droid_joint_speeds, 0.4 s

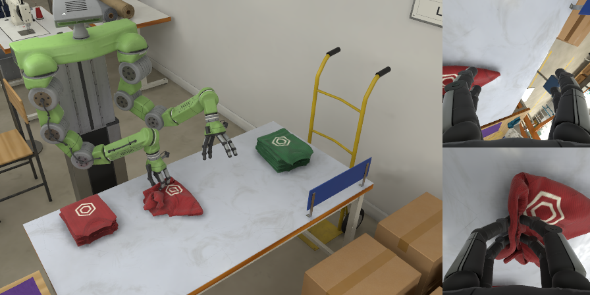R joints -56 -1 22 92 124 134 165, 336 137 48, 16 4 -99, 93 33 17, 5, tips 19 -9 146, 18 12 147, -18 10 146, -18 -11 146. L joints 31 -22 72 78 156 130 -52, 511 346 230, 51 -14 -85, 84 30 45, 126, tips 19 74 147, 18 -74 146, -18 -74 146, -18 74 147. Torso joints 736. Base. Camera 1750 -541 1322, -67 48 -57, 59 81 -1

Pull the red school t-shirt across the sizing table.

[0.00, 0.00, 0.00, 0.00, 0.00, 0.00, 0.00, 0.63, 0.000, -0.120, 0.035, 0.000, 0.144, 0.057, 0.000, 0.143, 0.054, 0.000, -0.141, 0.055, 0.00, 0.00, 0.00, 0.00, 0.00, 0.00, 0.00, 0.00, 0.000, 0.000, 0.000, 0.000, 0.000, 0.000, 0.000, 0.000, 0.000, 0.000, 0.000, 0.000, 0.000, 0.000, 0.000, 0.000]
